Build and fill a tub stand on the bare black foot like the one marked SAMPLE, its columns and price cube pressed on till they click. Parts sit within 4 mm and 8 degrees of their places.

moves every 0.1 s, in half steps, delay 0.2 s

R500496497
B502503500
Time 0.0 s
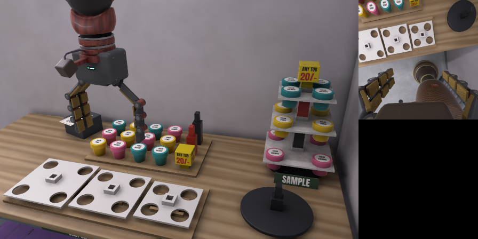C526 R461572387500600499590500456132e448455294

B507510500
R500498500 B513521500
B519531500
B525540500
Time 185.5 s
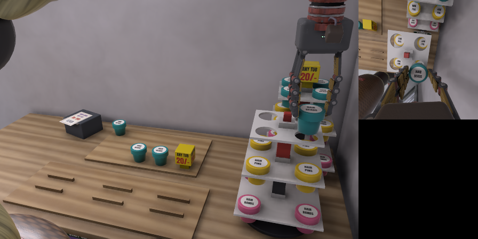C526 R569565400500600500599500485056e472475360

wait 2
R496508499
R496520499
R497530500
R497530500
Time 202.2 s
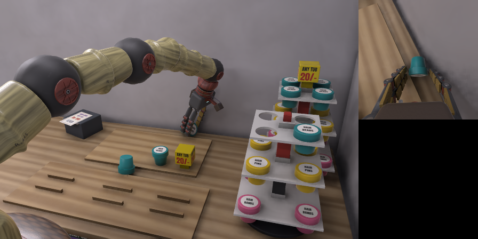C526 R507641527474593527566497575068e469543425

R498496496500500500486
hold
hold
hold
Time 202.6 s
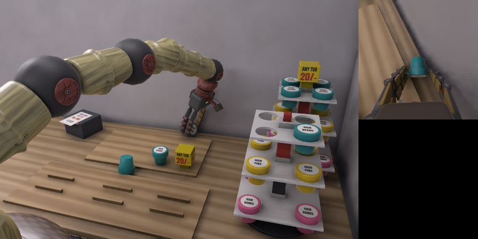C526 R507641527474593527566497575068e469543425

hold
hold
hold
R497496494501500499496
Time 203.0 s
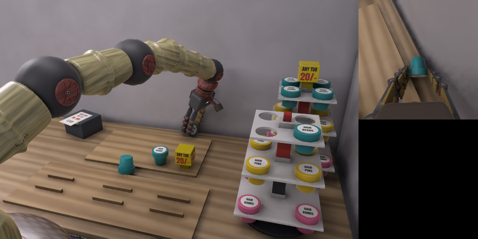C526 R507641528474593527566497575057e469543425

hold
hold
hold
hold
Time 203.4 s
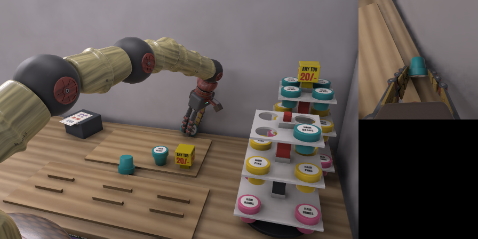C526 R507641527474593528566496575057e469542424

hold
hold
hold
R496496496
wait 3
R501480493
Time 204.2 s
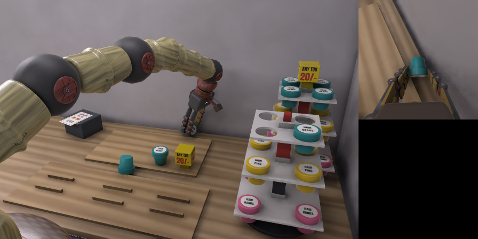C526 R506641527474593528566496575057e469541424

R505462486
R508436474
R506426464497498497500
R500438465491498489500
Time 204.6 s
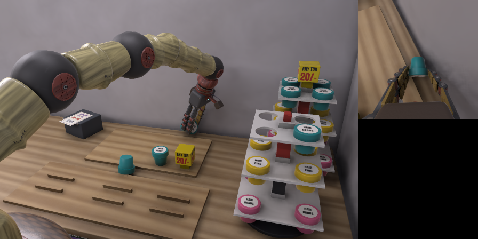C526 R507635525474593528566496575057e469535422

R493468469484496479500
R489492476479494472500
R491496480478494471500
R492496479476496470500
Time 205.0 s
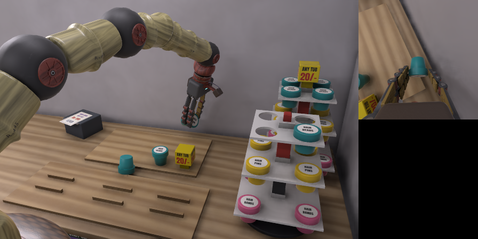C526 R507627519486597519564494577057e463523421

R494496478478496468500
R494496478479494467500
R492498476478494468500
R492496479478494468500
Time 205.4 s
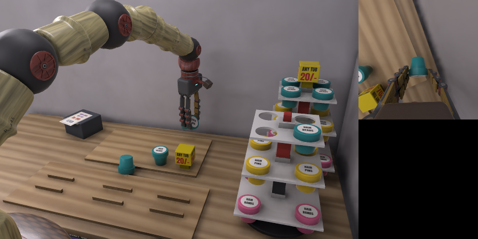C526 R506627515507600503559493580057e455519424

R494496480478494468500
R495498479478494468500
R495496479478496468500
R494496478478496468500
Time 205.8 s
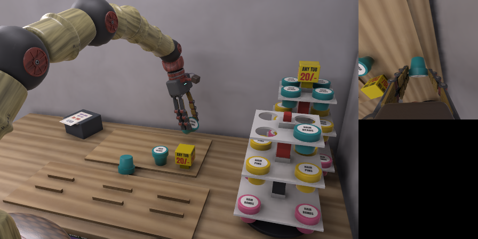C526 R505627511529595489554493584057e447519427

R494496478478494468500
R494498478478494468500
R494496478478494468500
R495496479478494468500
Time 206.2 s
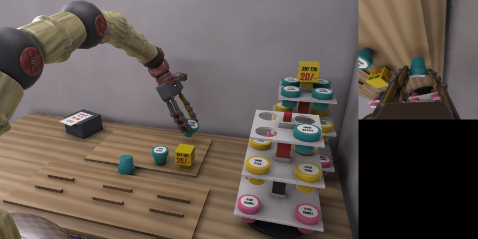C526 R503627507550584477549495587057e439522431

R495496479478494468500
R494498478479496469500
R494498480482496472500
R495506485487496479500
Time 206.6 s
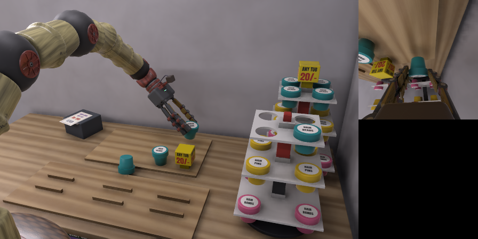C526 R502627503568566468544498590057e433528435

R497516489490498485500
R501522493
R501522496498498496500
R500512497
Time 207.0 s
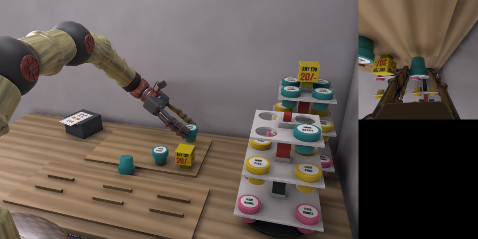C526 R502630501575555464543500590057e430535437

R498502496
hold
hold
hold
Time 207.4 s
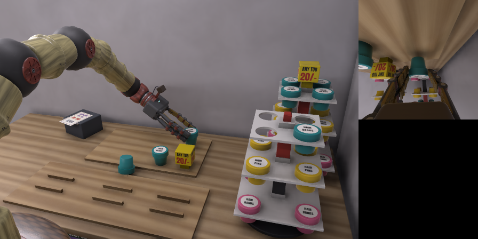C526 R502632501576554465542500591057e430536437

hold
R503496497
R503496497
R503496497
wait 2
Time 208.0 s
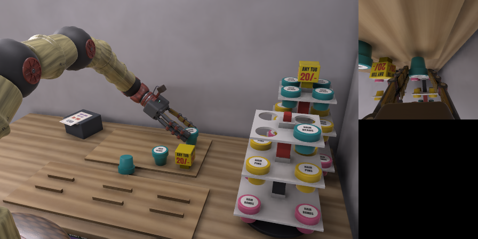C526 R502632501576554465542500591057e430536437

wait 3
R500498497
R500504497
R500508497
R501508496501500499500
R501506496
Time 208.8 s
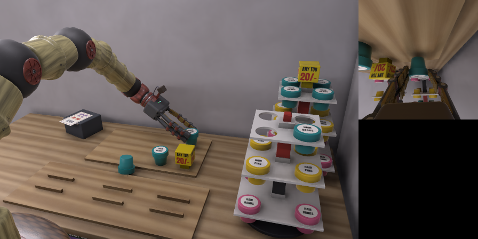C526 R502634501576554465542500591057e430537438

R500508497
R500508497
R500508497
R501508499
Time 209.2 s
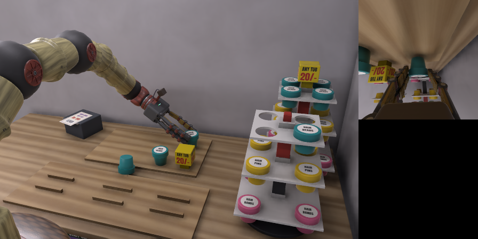C526 R502636501576554465542499591057e430539438

R501508499
R500496497
hold
hold
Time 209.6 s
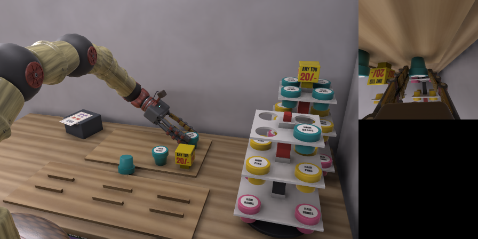C526 R502637501577554465542499591057e431541438

hold
hold
hold
R501496496500500500515
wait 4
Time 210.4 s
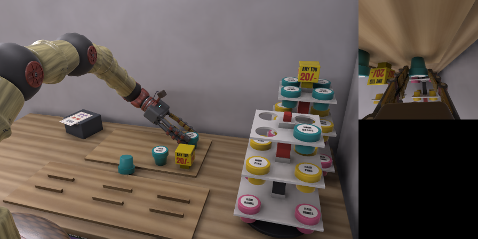C526 R502637501577554465542500591057e430540438

R500496497
hold
hold
hold
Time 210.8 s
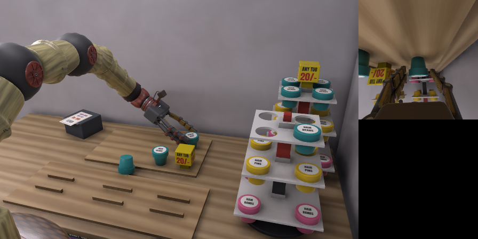C526 R502637501577554465542500591072e430540438

hold
R490486502
R479472508
R465458514501502501500
R461454512503502506500
R473464508506500511500
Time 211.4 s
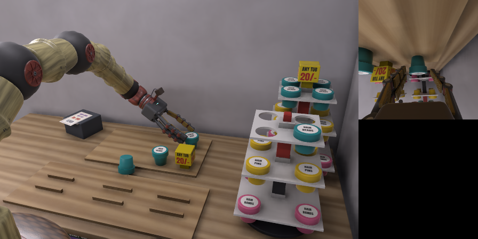C526 R498633503576554465542499591072e428538439

R494478500509500517496
R511490491512500525500
R515492490514500532500
R517490488515498534500
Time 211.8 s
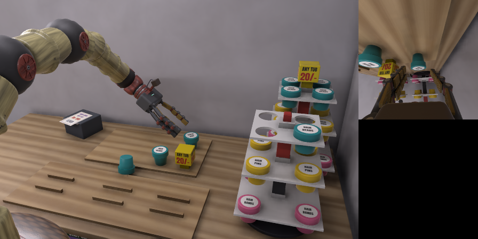C526 R495628504569565468542499591072e429529436

R514490491515498534500
R512490490515500534500
R515490490517500535500
R515490490517498535500
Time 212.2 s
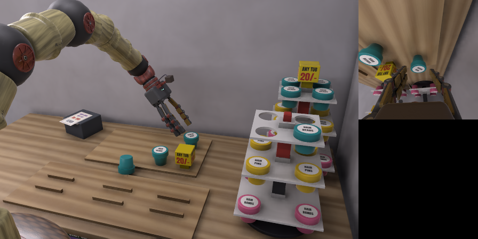C526 R498627503552582476542500591068e436518430

R517490488517498535500
R514490488515500534500
R515488490515500534500
R514490491515498534500
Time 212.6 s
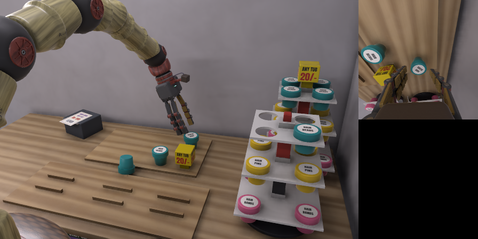C526 R501626501530594487541499591068e444510423

R514490491515498534500
R511494491512498528500
R508498491509500522500
R504508493508500515500
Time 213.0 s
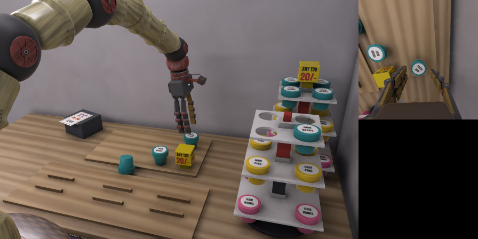C526 R504624500508600497541499591068e453508418

R504512496505500510500
R501510496
hold
hold
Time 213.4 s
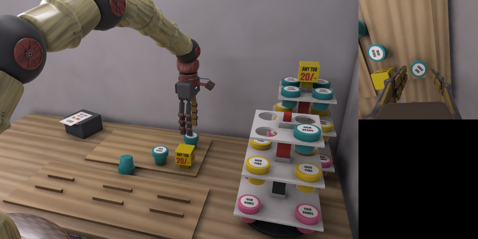C526 R505627500500600500541500591068e457509417

hold
hold
hold
hold
R497496497
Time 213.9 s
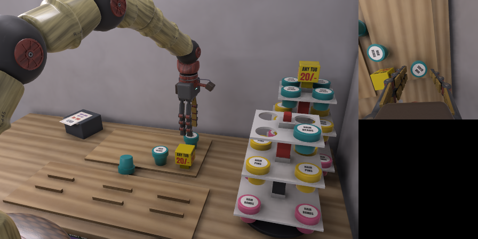C526 R505627500500600500541500591068e456509417

hold
hold
hold
hold
hold
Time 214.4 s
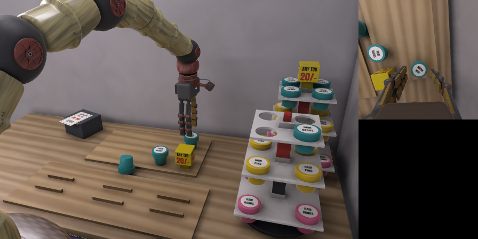C526 R504627500500600500541500591068e456509417

hold
R501506499501500501500
R503518500
R503528500
R501526501
R500520497
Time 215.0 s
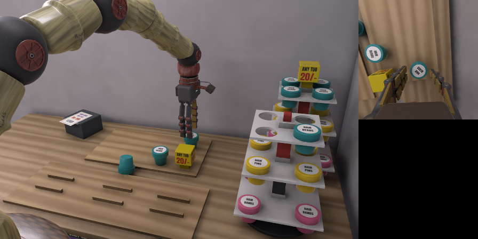C526 R505630500500600500541500591068e457512418

R498512496500500500486
R500504497
R500502497
hold
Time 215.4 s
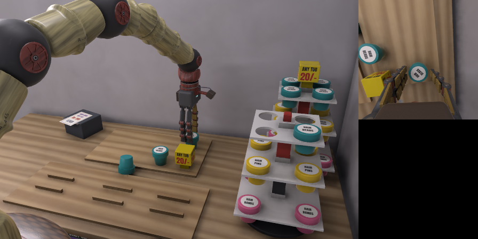C526 R505634500500600500541500591068e458514419

hold
hold
hold
hold
